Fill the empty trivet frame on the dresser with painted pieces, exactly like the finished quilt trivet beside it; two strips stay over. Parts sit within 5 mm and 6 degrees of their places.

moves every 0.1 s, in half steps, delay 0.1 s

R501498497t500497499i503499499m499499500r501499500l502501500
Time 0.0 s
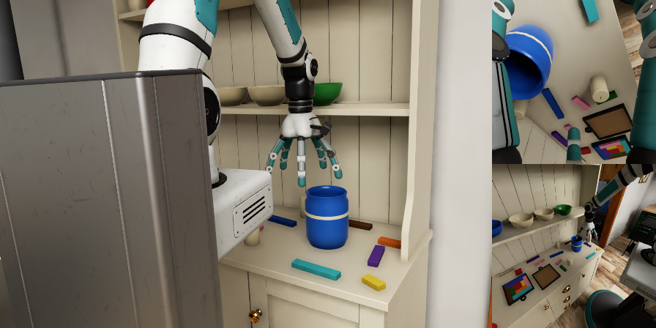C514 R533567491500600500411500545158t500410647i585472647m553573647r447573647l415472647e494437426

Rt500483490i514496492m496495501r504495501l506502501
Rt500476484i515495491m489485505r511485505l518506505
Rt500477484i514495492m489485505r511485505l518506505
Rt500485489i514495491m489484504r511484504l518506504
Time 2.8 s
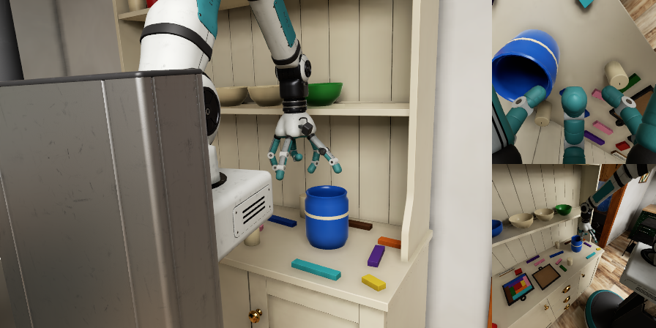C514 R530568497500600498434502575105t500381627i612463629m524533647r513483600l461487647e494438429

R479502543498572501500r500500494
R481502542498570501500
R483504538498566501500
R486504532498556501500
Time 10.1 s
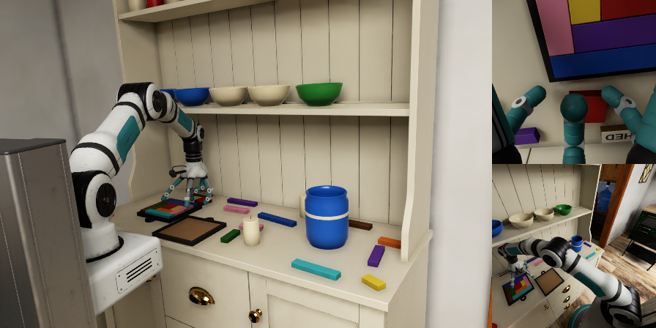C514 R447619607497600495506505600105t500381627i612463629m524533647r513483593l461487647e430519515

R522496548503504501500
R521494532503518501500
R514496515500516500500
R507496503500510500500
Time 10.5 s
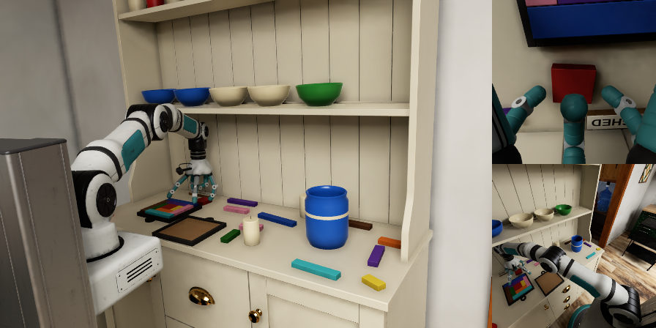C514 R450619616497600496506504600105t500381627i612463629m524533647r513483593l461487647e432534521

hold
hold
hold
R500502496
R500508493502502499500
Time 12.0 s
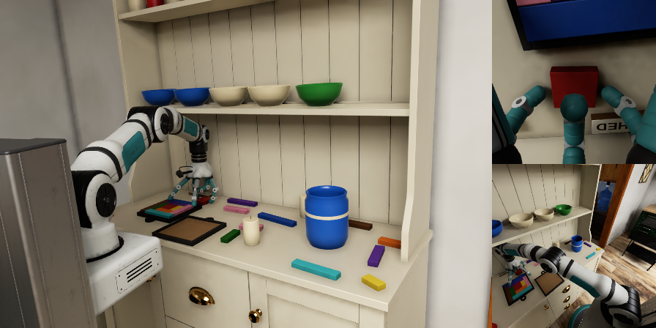C514 R450622616497600496510504599104t500381627i612463629m523532647r513483593l462488647e432535521

hold
Rm499499500
Rl502501499
Rm498498499l503501499
Rm497498499l504502499
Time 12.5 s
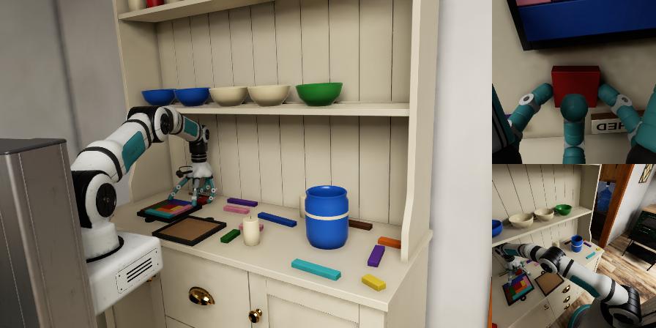C514 R450622616497600496510504599101t500381627i612463629m521529647r513483593l470490647e432535521

Rm497497499l504502499
Rm496497499l504502499
hold
R501498497m496496498
Rl504503498
R495492499500498496500
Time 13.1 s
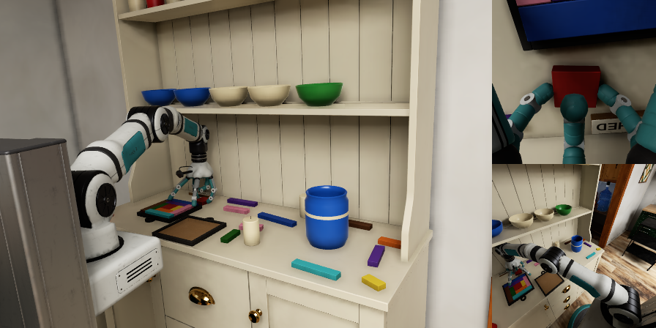C514 R450622616497600496510504599101t500381627i612463629m520528647r513483593l471490647e432535521

R487484498500496493500
R477478493508492486500
R468476486516488481500
R473470467519490484500
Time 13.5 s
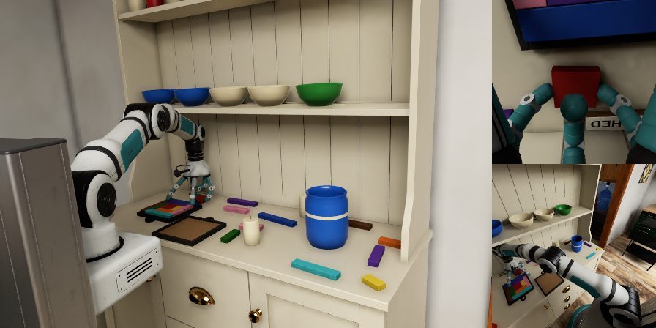C514 R448620616503600498507502600101t500381627i612463629m520528646r513483593l471490647e429530520

R485464448516496488500
R496462435515500491500
R497470413
R497482390500500500500
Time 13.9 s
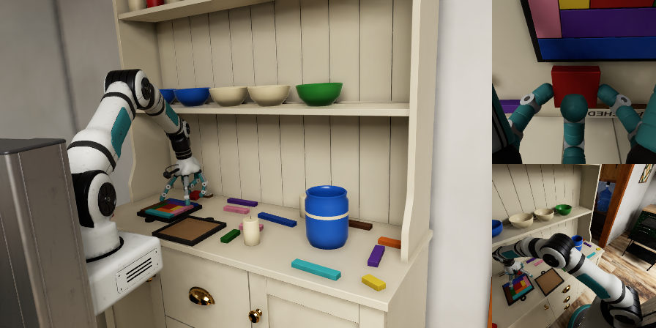C514 R444613608513599511502488599101t500381627i612463629m520528646r513483593l471490647e424508508

R499494377494498506500
R502500375489498509500
R508506377487498510500
R509508378486496511500
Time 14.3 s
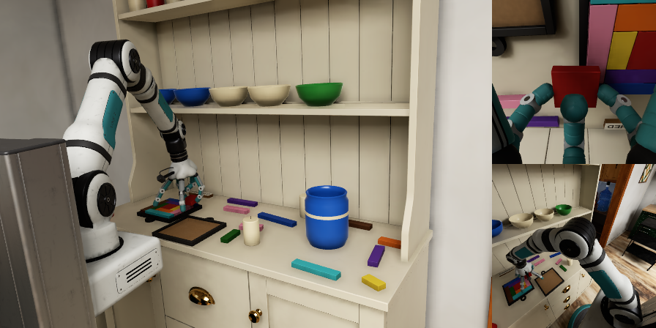C514 R444611584510599510501490600101t500381627i612463629m520528646r513483593l471490647e424493493

R512510381487496513500
R514510387487496513500
R513510401487496510500
R510508419491496508500
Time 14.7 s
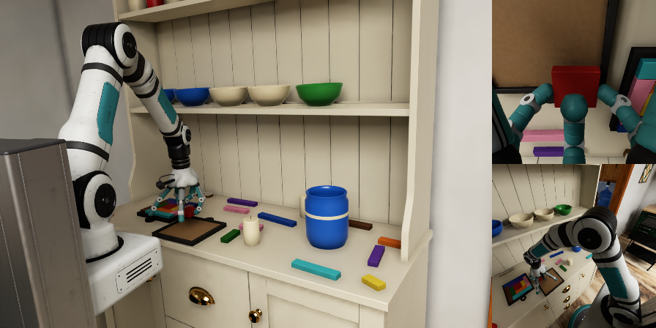C514 R446613559502600501499499600101t500381627i612463629m520528646r513483593l471490647e426485482

R508504444494498506500
R504502465495498503500
R504500484
hold
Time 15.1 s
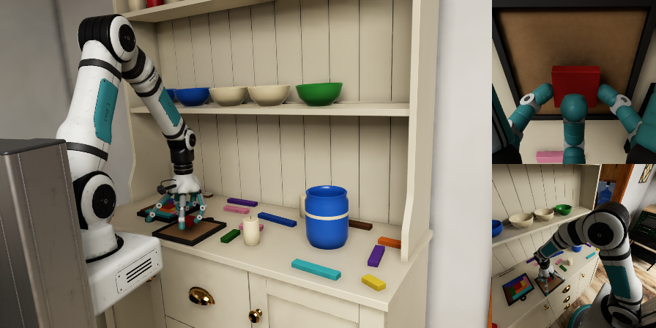C514 R447615546497600496496504600101t500381627i612463629m520528646r513483593l471490647e427483477

hold
R501498497
hold
R501504497
R501510497501498502500
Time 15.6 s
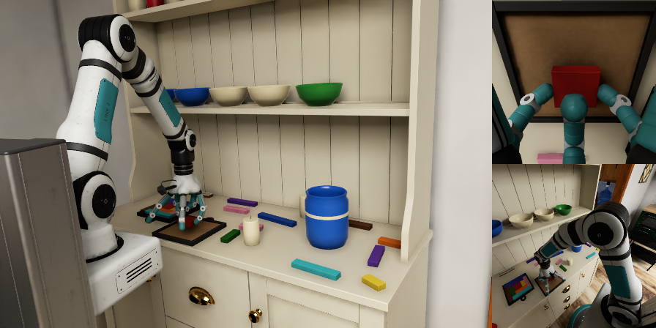C514 R448615545497600496496504600101t500381627i612463629m520528646r513483593l471490647e427483477

R501516497
R502516496
R501514497
R501508497
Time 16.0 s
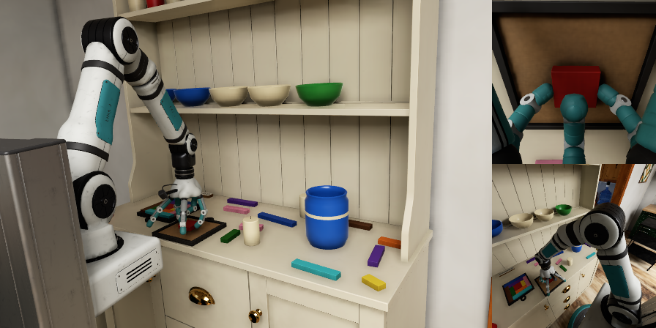C514 R448619545497600496495504600101t500381627i612463629m520528646r513483593l471490647e428484479

hold
R501500497
hold
hold
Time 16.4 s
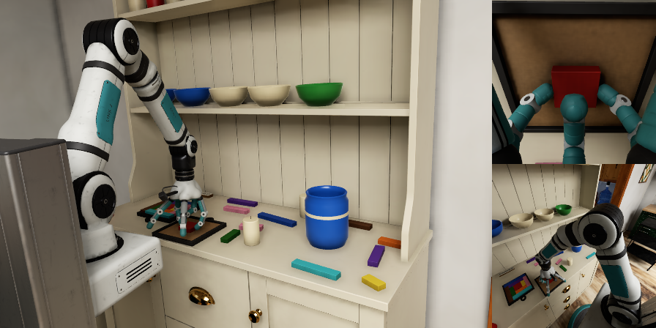C514 R448620545497600496495504600101t500381627i612463629m520528646r513483593l471490647e428484480

Rm504505500l494498500
Rm506509500l491497500
Rm506508499l491497499
Rm504505500l492497500
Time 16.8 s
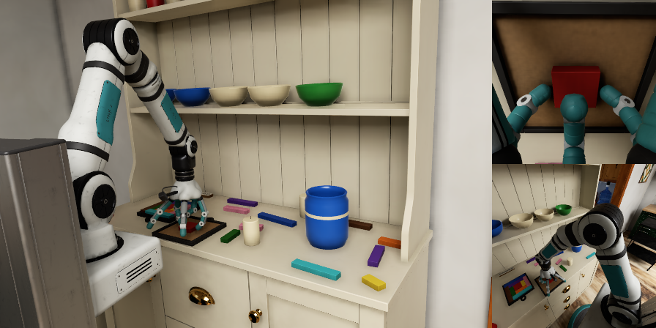C514 R448620545497600496495504600105t500381627i612463629m524533646r513483593l465489647e428484480

Rm500500501l496499500
Rm498498501l499500501
hold
hold
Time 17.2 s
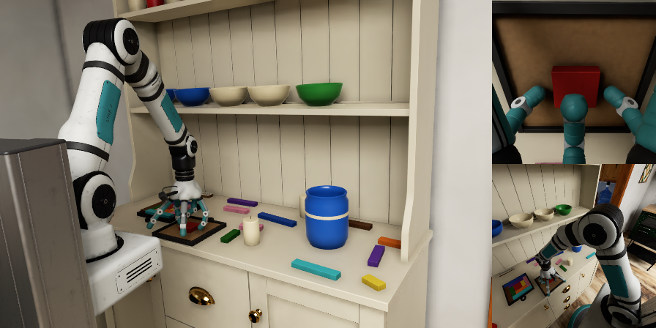C514 R448620545497600496495504600106t500381627i612463629m525535647r513483593l460487647e428484480

Rm499499500
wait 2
R501486497
R502472496
R510452489
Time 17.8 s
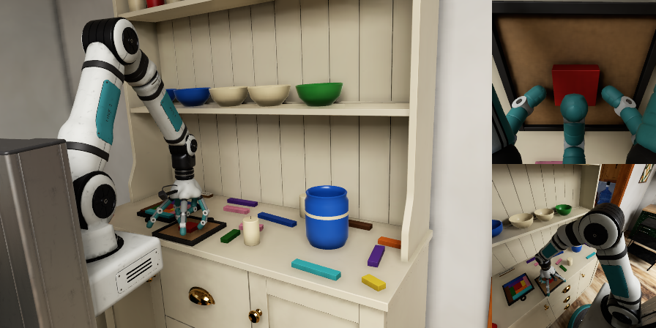C514 R448618545497600496495504600105t500381627i612463629m524533647r513483593l461487647e428484479

R520436479500502500500
R544434457500504500500
R569444436500506500500
R585464421500508500500
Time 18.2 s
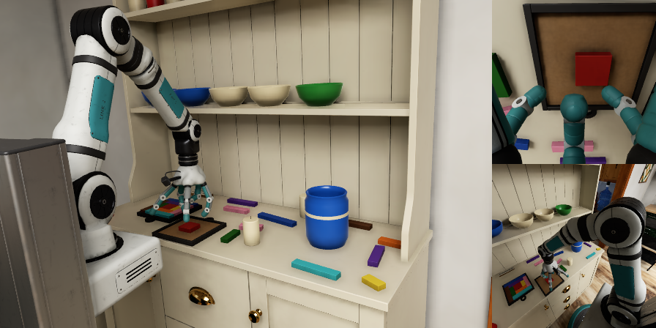C514 R454606539497600496497504600105t500381627i612463629m524533647r513483593l461487647e427479470

R591480415499508498500
R593490414497508499500
R594492416497508499500
R597494416499510498500
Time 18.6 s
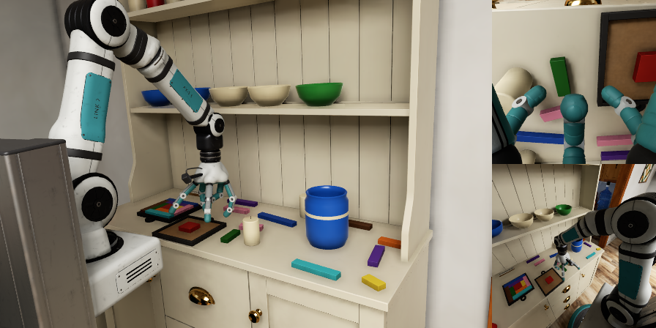C514 R473602522496600496503504600105t500381627i612463629m524533647r513483593l461487647e429476459

R598496418499510498500
R598498418499510498500
R598498418499510498500
R596500419499512498500
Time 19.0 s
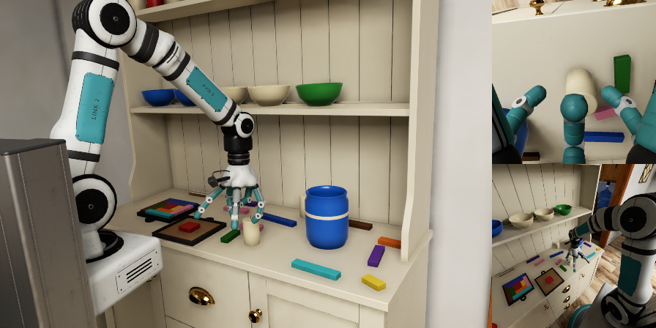C514 R494601505496600497510504599105t500381627i612463629m524533647r513483593l461487647e434476455

R597500421499512498500
R597502421499512498500
R600502422499512498500
R600504422499514498500
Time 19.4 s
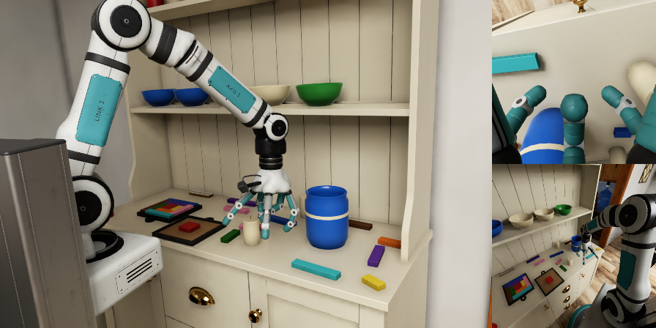C514 R514601488496600497519504598105t500381627i612463629m524533647r513483593l461487647e442478453

R598504423500514500500
R596506424500514500500
R598506423499514498500
R596508424497514499500
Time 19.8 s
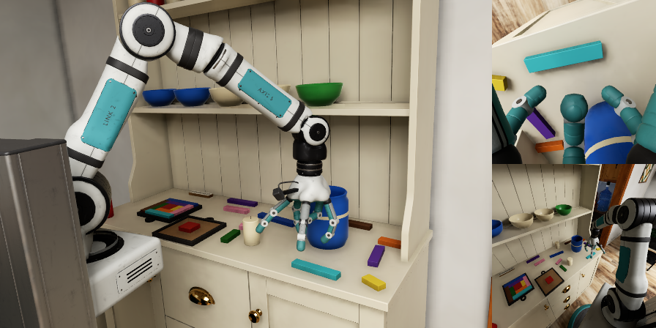C514 R535602472495600498529503596105t500381627i612463629m524533647r513483593l461487647e455483450

R597510425499514498500
R593518430499514498500
R585526435499512498500
R565538452499508498500
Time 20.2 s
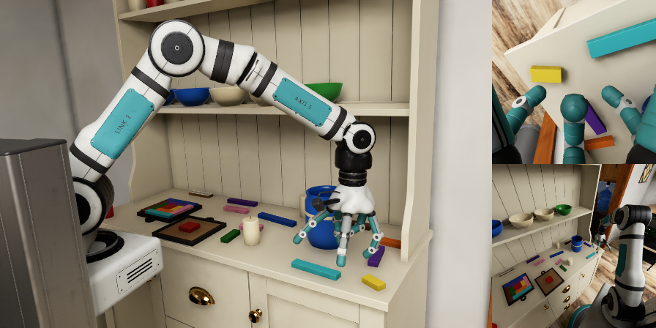C514 R556605456495600498539504592105t500381627i612463629m524533647r513483593l461487647e469492446

R542546468499506498500
R520540486
R504526495
R497512499
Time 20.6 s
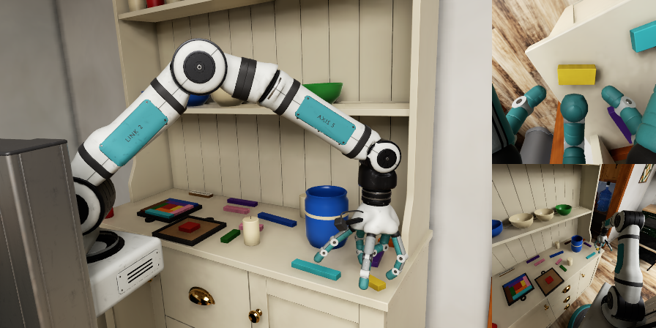C514 R564614451495600498542504591105t500381627i612463629m524533647r513483593l461487647e479501444

hold
hold
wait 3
R495496503
hold
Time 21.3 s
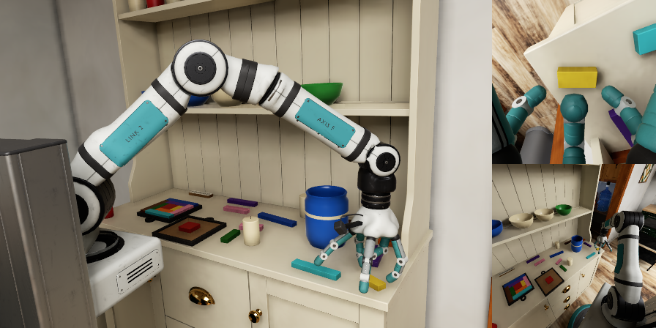C514 R564615451495600498542504591105t500381627i612463629m524533647r513483593l461487647e480501444

hold
hold
R497508502
R497520502
R497526502
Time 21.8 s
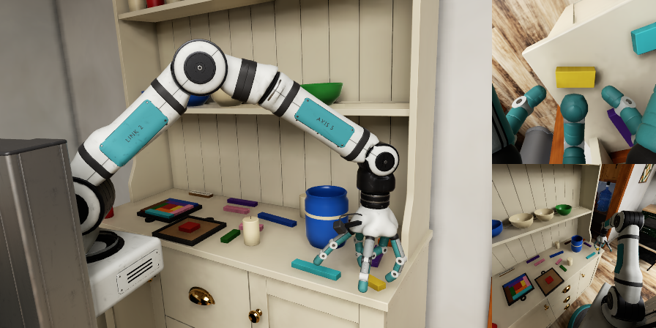C514 R564616451495600498542504591105t500381627i612463629m524533647r513483593l461487647e480501444

R498524501
R497518499
R497510499
hold
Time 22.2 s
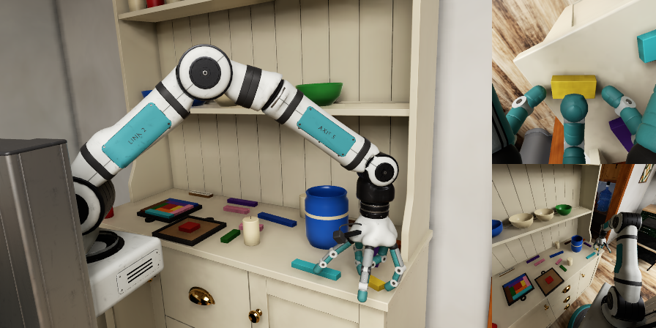C514 R564621452495600498542504591105t500381627i612463629m524533647r513483593l461487647e482504445

hold
R497498499
hold
Rm497495500l510503500
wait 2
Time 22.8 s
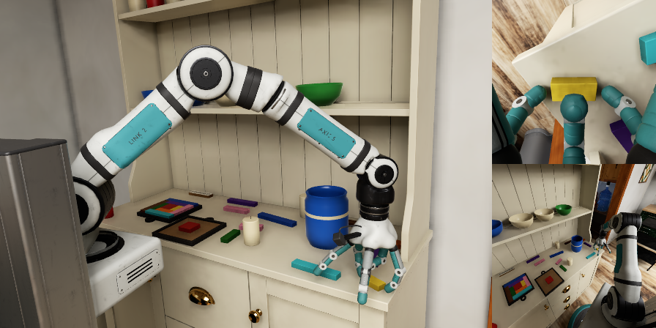C514 R564622452495600498542504591104t500381627i612463629m523533647r513483593l462488647e482504445

hold
Rm499499500
Rl502501499
Rm498498499
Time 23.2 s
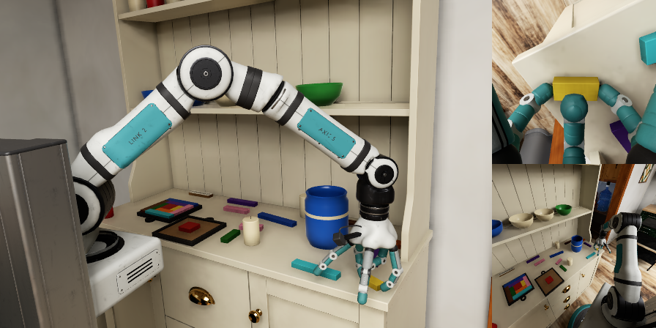C514 R564622451495600498542504591101t500381627i612463629m521529647r513483593l470490647e482504445

Rm497497499l503502498
Rm496497498
Rm496496498l503502498
Rm496496498
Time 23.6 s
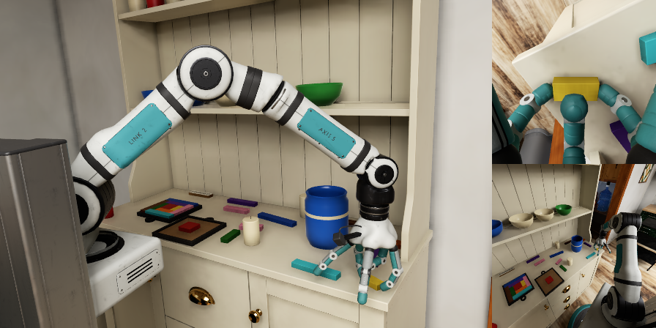C514 R564622451495600498542504591101t500381627i612463629m520528647r513483593l471490646e482504445

Rl503503499
Rm496497499l504503500
R497496499
R497486499
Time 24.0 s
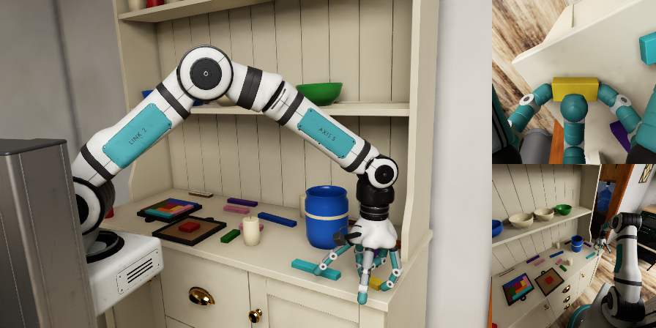C514 R564622451495600498542504591100t500381627i612463629m520528646r513483593l470490647e482504445

R496470500
R488446507500502500500
R475430517500506500500
R450426537500512500500
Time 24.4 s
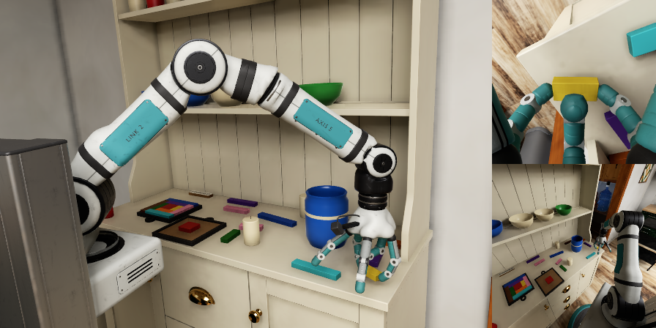C514 R563614453495600498543504590100t500381627i612463629m520528647r513483593l470491647e479501445

R423436555500516500500
R408456569500520500500
R401474573500524500500
R401484576500524500500
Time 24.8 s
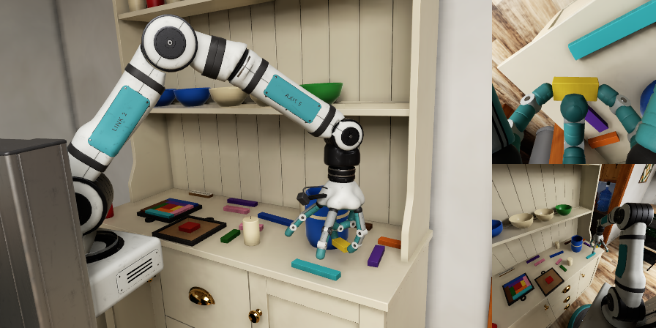C514 R547603465496600498554504584101t500381627i612463629m520528647r513483593l470491647e466489448

R401486576501524502500
R401490576501524502500
R402492577501524502500
R400492578501522502500
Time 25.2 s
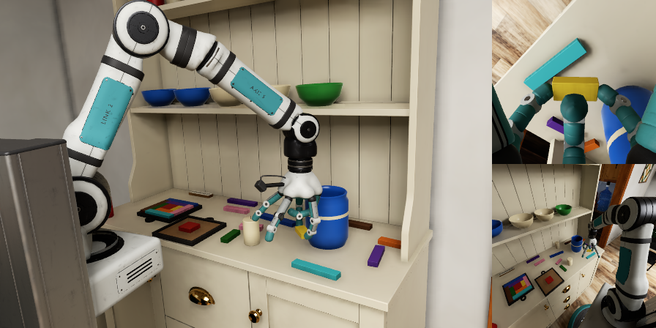C514 R526601481495600498568504573101t500381627i612463629m520528647r513483593l470491647e451482451

R402492577501522502500
R402492577501524502500
R402494577503524501500
R402496577503524501500
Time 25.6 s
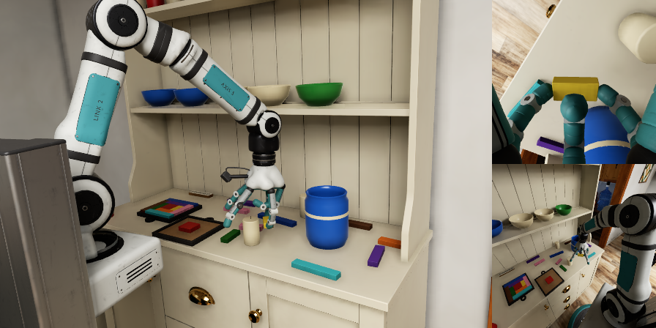C514 R505599498495600499580504560101t500381627i612463629m520528647r513483593l470491647e440478453

R405496578501524502500
R405496578501524502500
R405498578501524502500
R405498578501524502500
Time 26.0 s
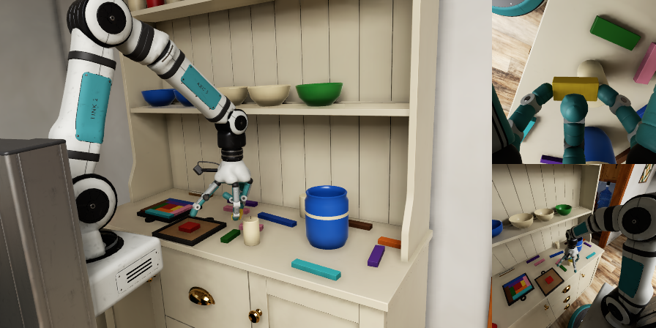C514 R484599515496600500589504545101t500381627i612463629m520528647r513483593l470491647e431476455

R406500580503524501500
R406500580503526501500
R406502580501526502500
R407504582501524502500
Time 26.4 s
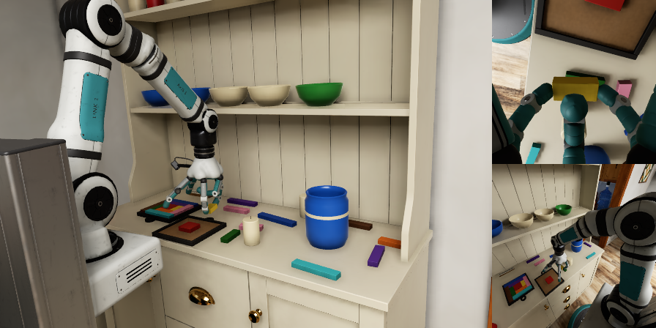C514 R464599532496600501596503527101t500381627i612463629m520528647r513483593l470491647e427476458

R407510582501524502500
R411522577503524501500
R420538569503522501500
R444552550501516502500
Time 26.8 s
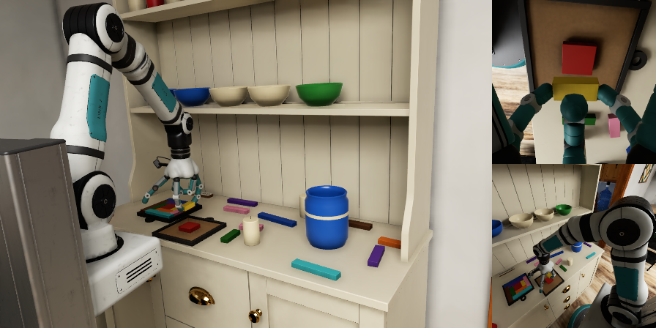C514 R444603548497600502599503510101t500381627i612463629m520528647r513483593l470491647e424478467

R469560530501508502500
R488550514
R498532504503502501500
R499514498
